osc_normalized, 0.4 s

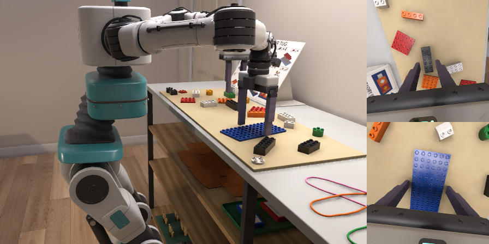R 439 -254 890, 0 0 -100, 23 -97 0, 109. L 511 46 945, 0 0 -100, -100 2 0, 45. Base. Camera -69 -1141 1204, 28 91 -29, 96 -29 1

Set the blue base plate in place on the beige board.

[-0.005, 0.000, -0.006, 0.000, 0.000, 0.000, -0.20, 0.000, 0.000, 0.000, 0.000, 0.000, 0.000, 0.29, 0.000, 0.000, 0.000]
